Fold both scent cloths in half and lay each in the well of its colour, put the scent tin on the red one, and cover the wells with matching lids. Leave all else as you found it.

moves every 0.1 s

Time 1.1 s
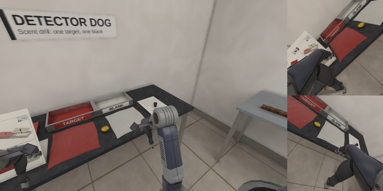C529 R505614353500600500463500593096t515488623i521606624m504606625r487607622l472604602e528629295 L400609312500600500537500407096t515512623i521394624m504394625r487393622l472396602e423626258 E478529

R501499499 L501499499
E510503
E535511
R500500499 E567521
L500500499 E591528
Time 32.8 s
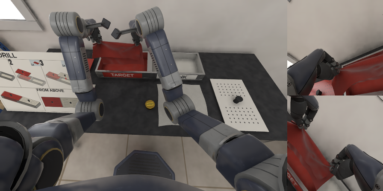C558 R492584383498595532469469590000t516531623i522544623m504545625r488547622l472549609e534599299 L447584384502594533514532406000t516460624i524450626m504451625r487453621l472451609e447610302 E505557

hold
hold
hold
R501511501 L500510498
R500522503500499500500 L500522499
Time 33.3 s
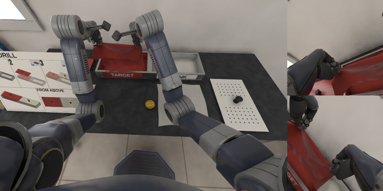C558 R492586383498595532468469590000t516531623i522544623m504545625r488547622l472549609e534600298 L447586384502594533514532406000t516460624i524450626m504451625r487453621l472451609e447611301 E505557

R500529504 L499529500
R500530505 L499530502501500500500
R501527506502500500500 L500527504502500500500
R501523507 L501523507502500500500
R501523507502500500500 L501522508502500500500
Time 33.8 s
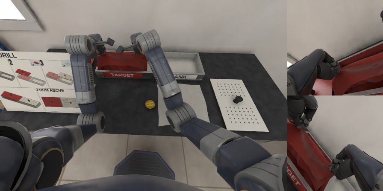C558 R492603387498594534468468589000t516531623i522544623m504545625r488547622l472549609e537607293 L446603388502594535514534407000t516460624i524450626m504451625r487453621l472451609e448619292 E505557

R501523506502500500500 L501523507502500500500
R501522501 L501522504
R501521497501500501500 L501521501
R501520501 L501520504501500500500
R502519508501500500500 L501519509
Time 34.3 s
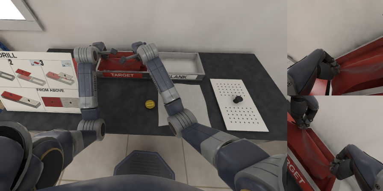C558 R492615389498593536468466588000t516531623i522544623m504545625r488547622l472549609e539611289 L446615391502593536514536408000t516460624i524450626m504451625r487453621l472451609e448622286 E505557

R502518514501500500500 L501518513501500500500
R501517516502500500500 L501517515
R501516516 L502516515502500500500
R501515514 L502515513
R501515513501500500500 L501515512
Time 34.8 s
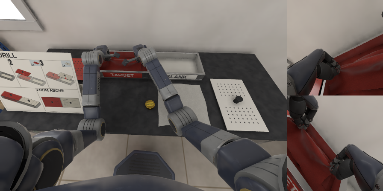C558 R492625398498593537467464588000t516531623i522544623m504545625r488547622l472549609e539610291 L447625399502593538514537408000t516460624i524450626m504451625r487453621l472451609e448622286 E505557

R501515513 L501514511
R501515513 L501515511501500500500
R501514512501500501500 L501515511
R502515511 L501514510501500500500
R502512510502500500500 L501512508
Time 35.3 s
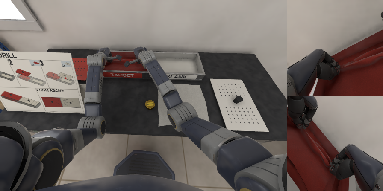C558 R493633405498593538468464587000t516531623i522544623m504545625r488547622l472549609e538606294 L447632405502592539514538408000t516460624i524450626m504451625r487453621l472451609e448621287 E505557

R501507506 L501507504501499500500
hold
hold
hold
hold
R502500502 L502500501
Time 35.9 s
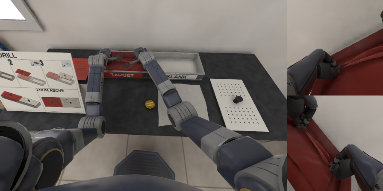C558 R493635407498592539467462587000t516531623i522544623m504545625r488547622l472549609e538606295 L447634406502592539514539409000t516460624i524450626m504451625r487453621l472451609e449621288 E505557

R504499505499501500500 L504500502
R505499506 L505499502500501500500
R504499506 L505499502
hold
hold
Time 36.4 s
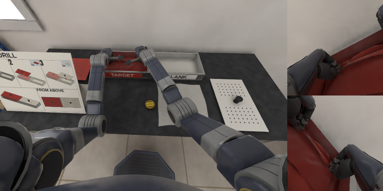C558 R494634410498592538468463587000t516531623i522544623m504545625r488547622l472549609e538603297 L449635408502592539514538409000t516460624i524450626m504451625r487453621l472451609e449620289 E505557

hold
Rt500512497i498496498m500499499r500502500l500502500 Lt501483493i496510496m501503498r500498500l500498500
Rt500506498i499505501m500507500r499508500l499508501 Lt500494497i497501499m500495500r500491501l499494501
Rt499500500i500516502m500516501r500515500l499515501 Lt500507500i499490500m500487500r500487500l499484501
Rt499497501i500520503r500518501l500515500 Lt500512500i499487499m500487500r500485500l500484500
Ri500518501m500513501r500511500l501509499 Lt501514501i499486499m500488500r500489500
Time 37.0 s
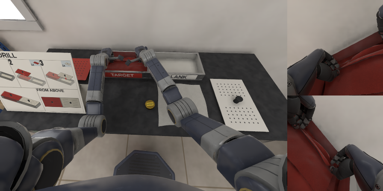C558 R494634410498592538468463587011t515531623i522557626m504558625r487561622l471562610e538603297 L449635408502592539514538409009t515465624i522442625m504440625r487440621l471437610e449620289 E505557

R501499499i499509500m500507500l501506499 Lt500507500i499492499m500494500l501495499
Li500498500m500498500
Rr500502500 Lt500503501
hold
Rt500498501 Lt500503501
R500497499501500500500t500497501i500501500m500501500r500504500l500501500 L501497501t500504500i500499500m500499500r500499500l500499500
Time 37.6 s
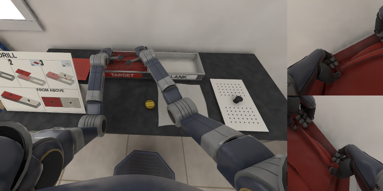C558 R494634410498592538468463587021t515529624i521566626m504565625r488565621l472568609e538603297 L449634408502592539514539409021t515471624i521434625m504435625r487434622l472432609e449620289 E505557

R499493499503500500500 L501492505502499500500t500505500
R499486498503500500500t500498500r500504501 L501484505
R499477496500500500500 L501476501t500499500
R500468494498500500500t500501500r500499500 L501468498498500500500
R501462493497500500500t500501500 L502462497497500501500
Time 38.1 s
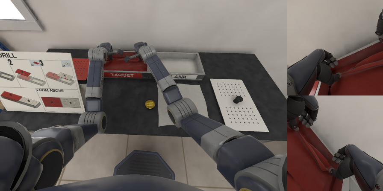C558 R493625408499592540468462587025t515526625i521566626m504566625r488569622l472569609e538603297 L449625409502592539515539409025t515474624i521433625m504434625r487433622l472431609e449618293 E505557

R509466488496501500500t500493500i500507500m500508500r500506500l500507500 L509464493496501501500t500509500i500490500m500490500r500490500l500490500
R520475481495502501500t500484500i500516500m500516500r500513500l501513500 L521472485495502501500t500518500i500482500m500482500r500484500l500482500
R531488475494503501500t500477500i500522500m500522500r500520500l500518500 L531481479494502501500t500524500i500476500m500477500r500478500l499478499
R538499471494504501500t500476499i500523499m500522500r500523500l500519497 L537490476494502501500t500522500i500479500m500479500r501481500l501483497
R542505469494504500500m500515499 L539497474495503500500r500485499
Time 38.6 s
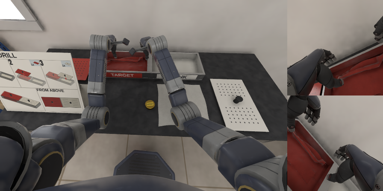C558 R505615398499595531473469591071t515504625i521590626m504590626r487589622l472589609e542608294 L461612401502595531511530405074t515498625i521408626m504409625r487410622l471407608e453615296 E505557

R541507469494504500500l501507498 L540500473495503500500l501495498
R540507469495504501500m500503500 L539500472495503501500
R540507468495504501500l500501500 L538501472495503501500r500499500
R540507468495504500500l499502499 L537502470495503501500
R540506467494504500500 L536504468495503500500
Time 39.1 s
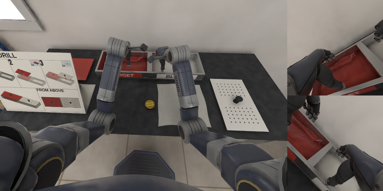C558 R527618381500597523480477595087t515496624i521597625m504598625r487597622l472597606e550618283 L482613385502597522506522403086t515504624i521403625m504403625r487402621l472402606e459618292 E505557

R539506466494504500500 L535505467495503500500
R537506465495504501500 L535505466495502501500
R537506465495504501500l500503499 L534506464495502501500
R537506464495504500500 L533507463496503500500
R536506464495503500500 L532509463496503500500
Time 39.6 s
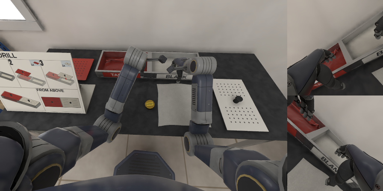C558 R547621362500599514488486598087t515496624i521597625m504598625r487597622l472597606e555625271 L501616366502599514501514401086t515504624i521403625m504403625r487402621l472402606e464621286 E505557

R535505463495503500500 L532509462495502501500
R535505463496504500500 L531509461495502501500
R534505463496504501500 L530510461496503500500
R534505464495503501500 L530510461496503500500
R533505465495503500500 L529510462496502501500
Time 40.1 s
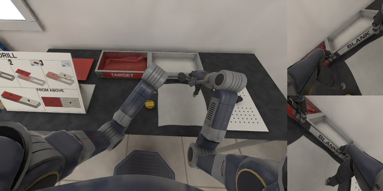C558 R566624342499600507494493600087t515496624i521597625m504598625r487597622l472598606e558629260 L518622345502600506496506400086t515504624i521403625m504403625r487402621l472402606e468623280 E505557

R529505468496503500500 L526508466496502501500e506500496
R524503473497502500500 L521507472497502500500
R516501482498501500500 L514505481498501500500
R506500492 L506502491
hold
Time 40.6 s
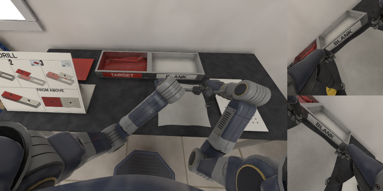C558 R577626330499600503497497600087t515496624i521597625m504598625r487597622l472598606e558630256 L528626333501600502494502400086t515504624i521403625m504403625r487402621l472402606e470623278 E505557

R499500500
hold
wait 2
R498499500 L498499500
hold
hold
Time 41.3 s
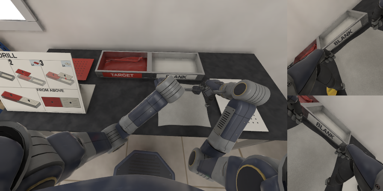C558 R577626330499600502497498600087t515496624i521597625m504598625r487597622l472598606e558630256 L527625333501600502494502400086t515504624i521403625m504403625r487402621l472402606e470623278 E505557

hold
R500508499499500500500 L499509498
R500518498 L499519497
R499522498 L499524497
R499522499 L499523497500500499500
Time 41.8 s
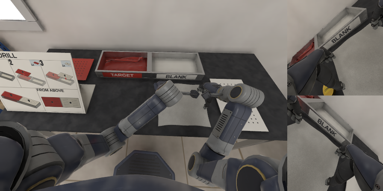C558 R577632330499600501497499600087t515496624i521597625m504598625r487597622l472598606e557631251 L527632332501600502494502400086t515504624i521403625m504403625r487402621l472402606e468625274 E505557

R500521499 L499521498
R500517499 L499517499
R499509499 L499510499
hold
R499500499
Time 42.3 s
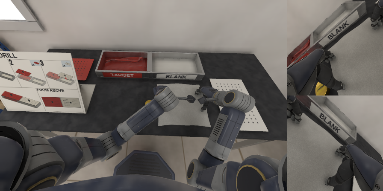C558 R577640330499600502497498600087t514496624i521597625m504598625r487597622l472598606e555631246 L527639332502600502494502400086t515504624i521403625m504403625r487402621l472402606e465627271 E505557

Lt500499500m501499500
Rt501501501
R499501500m500499500 L499502499
R499502500 L499503499
hold
R500503499t502501500 L500504499
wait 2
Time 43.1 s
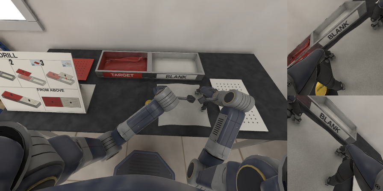C558 R578640331499600502497498600087t514496624i521597625m504597625r487597622l472598606e555631246 L528639333502600502494502400086t515504624i521403625m504403625r487402621l472402606e465627272 E505557

Lt500498501m501498501
Rt501505500i500494500m500495500r500497500l500498501 Lt500494501i500504500m500504501r500505500l500504502
Rr500496500l500497501 Lt500494500i500505500m500505500
Rt501509500i500494500m500490500r500492500l500494503 L499504499t500491500i500508500m500509500r500505500l500504502
Rt501508500i500493500m500489500r500496500l500492503 Lt500488500i500505500m500511500r500506500l500504502
R499503499t500503501i500493501m500487501r500493500l500490502 L499503499t500499501i500508500m501500501r500509500l500508502
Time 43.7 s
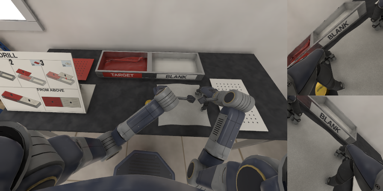C558 R578640331499600502497498600078t515498624i521589625m504593625r488590622l472592608e555632246 L528639333502600502494502400079t515502624i521411625m504406625r487409621l472408608e465627272 E505557

R499503499501501500500i500494501m500488501r500490500 L499503499501500500500t501490501i500504500m500502500r500505500l500505501
Ri500491500m501500500r500489500l500492500 Lt501474500i499511500m501507500r500503500
R500504498501500501500t501510501i500498500m501500500r500497500l500499500 L499504499501501501500t503458496i499516499m500511500
Rt502526500i500491499m500496499r500500499 L499504500502500501500t503453493i499518498m500512499r500502500l499498499
R500504500502500500500t503541496i500485498m500490499r500501500l500501500 L499504502503500500500t504456490i500516497m500512499r500506500l499503499
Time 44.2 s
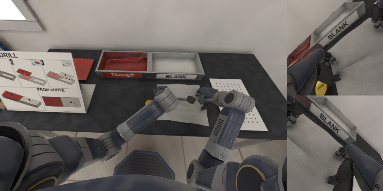C558 R578639330499600502497497600064t514502624i521576625m504585625r488581621l472583609e555632246 L528640333502600503494504400024t516464621i520433624m504419625r487416621l473417611e465627272 E505557

R500503501t504546492i500482496m500488498r500498500l500498500 L500503502503500500500t503472490i500517496m500516498r500514500l499511498
R500503502504500500500t504545490i500485496m500489498r500495500l500494500 L500502500502500500500t501485493i500516496m500517498r500517500l500515498
Rt504532488i500484496m500484498r500487500l500488500 L500502498502500500500t500491496i500513496m500515497r500514500l500512499
R499498498499500500500t498487506i500504504m500497502r500494500l500495500 L499499498500500500500t501491496i500513496m501512498r500510500l500508500
Rt497483508i500506504m500492502r500489500l500491500 Lt501490496i500513496m501509499r500507500l500506500
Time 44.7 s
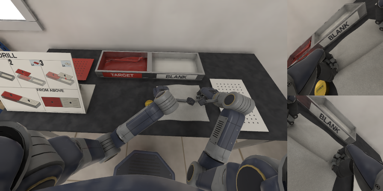C558 R577640330499600504497496600010t516540621i521560624m504569624r488571622l472574609e554632244 L527640333502600506494506400000t517449616i521443623m504439622r487437622l472435609e464628270 E505557

Rt498487506i500505502m500502502r500492500l500492500 Lt501489495i499515495m500506499r500505500l500505500
Rt501514496i500492498m500495499r500491500l500491500 Lt502487494i499516494m500506499r500505500l500505500
Rt503528488i500483494m500492497 Lt502486493i499517493m500505499r500505500l500505500
Rt504530485i499483493m500490496r500497500l500497500 Lt502489495i499516494m500504500r500504500l500504500
Rt503518491i499487495m500494498r500497500l500497500 L500500499t501495499i498512496m500502501r500503500l500503500
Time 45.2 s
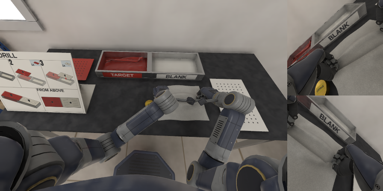C558 R577640330499600504497496600000t515548619i521558624m504561623r488561622l472563610e555632244 L527640333502600506494506400000t517449617i523444624m504443623r487444622l472442609e464628270 E505557

Rt502510496i499490497m500498500 Lt500502502i498508498m500500501r500503500l500503500
Rt501504499i500492498m500500501r500498500l501497500 Lt499505503i498507498m500499501r500503500
Rt501500501i500494499r500497500l501497500 Lt499506503i499505499m500499501l501502500
R500500499t500496502i500495499m500501501 Lt499507503i499504499m500498501
Rt501498502m500500501l500498500 Lt499504502i500505499m500499501r500501500
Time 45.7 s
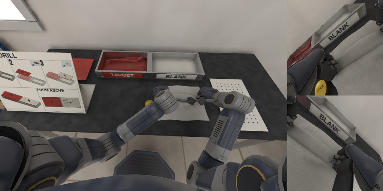C558 R577639330499600504497496600000t515547620i521557625m504562624r487557622l473559610e555632244 L528639333502600506494506400000t516456621i521445625m504443624r487447622l473445609e464627270 E505557

Rt501504498i499492497m500498499r500499500 Lt500497499i499508497m500501500l500501500
Rt501506498i499492497m500497499r500499500 Lt501490496i499510496m500503499
Rt501506497i499491497r500498500l500499500 Ll500501500
R500500499 L499500499
R500499499 L499499499t501492497
R500497499m500498500 L499497499r500501500
R500496499 L499496499m500502500
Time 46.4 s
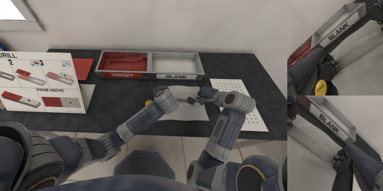C558 R577639330499600504497496600000t515549620i520556625m504559624r487555622l473557610e555632245 L528639332502600506494506400000t515455621i521447625m504445623r487448622l473447609e464627270 E505557

R499494499i500492497 L499494499t502492497
R498488499501499500500t502505499l500499500 L500488499500501500500i499509497l500501500
R498482500502498500500 L501481499500502500500
R499478500502498499500t503506498r500499500 L501478499500502500500t502491497r500501500
R498479499t501490504i500500501m500501501r500498500l500498500 L501479499501502500500t500505503i501503500m500501501r500504500l500504500
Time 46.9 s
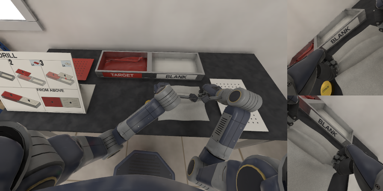C558 R577633330499600505496495600000t514549620i521555625m504558624r487555622l472556610e556631249 L528633332502600506492506400000t514454621i520447625m504446624r487449622l472447609e466626273 E505557

R498487499501499500500t501493504i500497500m500498501r500494500l500494500 L500487499t501504503i501504500m500502501r500502500l500503500
Ri500495500m500497501r500497500l500497500 Lt501502502i500503500m500503501r500499500l500499500
Rt501500502i500495500m500496501 Lt501501500i500503499m500499500
Rt500490501i500507500m500504501r500508500l500509500 Lt501498499i500503499m500499500r500497500l500497500
R499499499t500484500i500515499m500513500r500518500l500515500 L499500497t501504500i500497500m500494500r500493500l499493500
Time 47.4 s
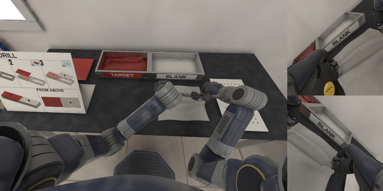C558 R577629330499600506494494600000t515541625i521553626m504556626r487551622l472553610e557631251 L528629332502600507491507401000t515459624i521448626m504447625r487450622l472448609e468625274 E505557

R499500498499501500500r500517500l500514500 L500500495499499500500t500512501i500489501m500488501r500489500l499488500
R498501498498501500500r500510500l501508500 L500501493498499500500t500517501i500488499m500486500r500487500l500486500
R498501498498501500500m500502500l500505499 L500502492498499500500i500486499m500490500l500490500
R498502498498501500500 L500503492498499500500r500491500l501492500
R498504497l500502500 L500504493498499500500
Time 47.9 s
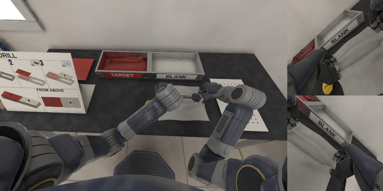C558 R577629329499600503496497600027t515526624i521568625m504568625r487569622l472570609e557631251 L528630329502600504492504400028t515475625i521432625m504431625r487434622l472431609e468625274 E505557

R498506497499501500500 L500505493498499500500
R499506498499501500500 L500507494499499500500
R499508499 L499508497
R499510499 L499509499
R499510499 L499510500
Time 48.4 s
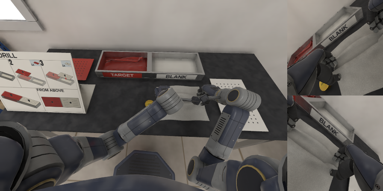C558 R576634329499600502497498600028t515526624i521568625m504568625r487569622l473571609e556631248 L529634327501600502494502400030t515476625i521431625m504431625r487430622l472428609e467626272 E505557

R499510499 L499511499
R499509499 L499509499
R500507500 L500507499
R500505499 L500505499
R499503499 L499503499
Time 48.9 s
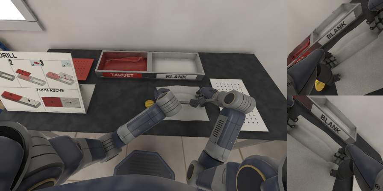C558 R576639329499600502497498600028t515526624i521568625m504568625r487569622l473571609e555632244 L529639327501600502494502400030t515476625i521431625m504431625r487430622l472428609e465627270 E505557

R499501499 L499501499
hold
hold
Rt500505500i500496500m500495500r500494500l500495500 Lt500493500i500504500m500505500r500505500l500505500
hold
Rt500505500i500496500m500495500r500494500l500495500 Lt500493500i500504500m500505500r500505500l500505500
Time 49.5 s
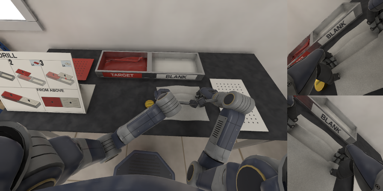C558 R576639329499600502497498600021t515529624i521565625m504565625r487564622l472567609e555632244 L529639327501600502494502400022t515471625i521434625m504435625r487434622l472432609e465627270 E505557

Rt500505500i500496500m500495500r500494499l500494500 Lt500495500i500504500m500505500r500505500l500506500
Rt500504500i500496500m500495500r500494500l500494500 Lt500495500i500504500m500505500r500505500l500506500
Rt500505500i500496500m500494500r500494500l500494500 Lt500495500i500504500m500505500r500505500l500506500
Rt500505500i500496500m500494500r500495500l500494500 Lt500495500i500504500m500505500r500505500l500506500
Rt500505500i500496500m500494500r500494500l500494500 Lt500495500i500505500m500505500r500505500l500506500
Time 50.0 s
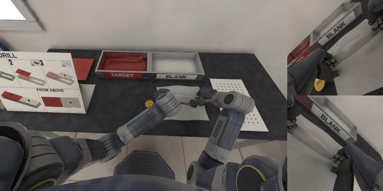C558 R576639329499600502497498600008t515535625i521559625m504557626r487555622l472558610e555632244 L529639327501600502494502400007t515463625i521439625m504442625r487441622l472441610e465627270 E505557

Rt500506499i500495500m500494499r500494500l500494500 Lt500495500i500505500m500505500r500506500l501506500
Rt500506499i500495500m500493499r500494500l500494500 Lt500494500i500505500m500505500r500506500l501506500
Rt500506500i500495500m500493499r500495499l501495500 Lt500493500i500505500m500505500r500506500l500506500
Ri500494500m500494500 Lt500492499i500506500m500506500r500506500
Rt500503499i500493499m500498499 Lt500497498i500507499m500507499
